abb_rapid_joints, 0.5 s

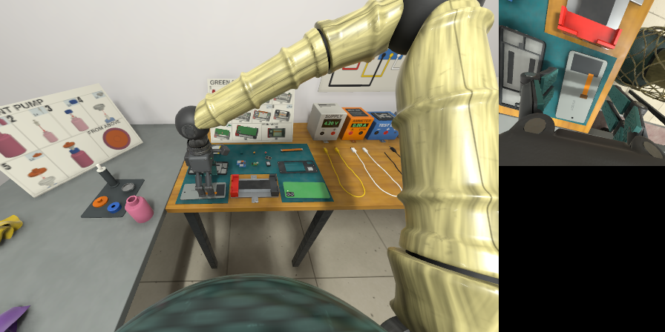R joints 128 13 64 118 -61 -62 -1, 530 119 877, 0 -1 -100, -100 1 0, 87. Torso joints 466. Head -3 43. Camera 133 -4 1320, 73 -4 -68, -5 -100 0
MoveAbsJ [128.4,13.3,63.8,117.8,-60.7,-62.1,-1.4], vmax, fine, tool0;
g_MoveTo 87.1;
Set_torso [466.3];
Set_head [-3.0,43.0];

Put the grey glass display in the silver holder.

MoveAbsJ [127.4,9.9,64.2,116.0,-60.9,-60.6,-0.2], vmax, fine, tool0;
